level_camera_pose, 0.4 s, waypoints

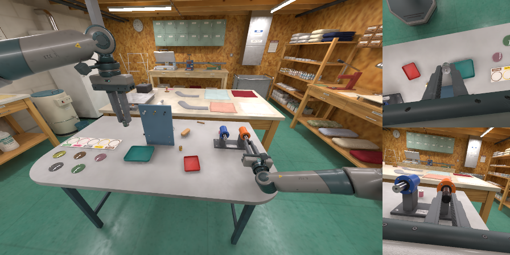R 336 472 588, 9 0 100, 100 3 -9, 21. L -267 240 451, 0 100 0, -99 0 12, 21. Base. Camera 587, 0 53 85, 100 0 0
R584618397509500600600503491021 L433560363500600500401500512021 B500500500

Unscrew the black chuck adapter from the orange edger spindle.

R584618397510500600551414495000 L433560363500600500401500511000
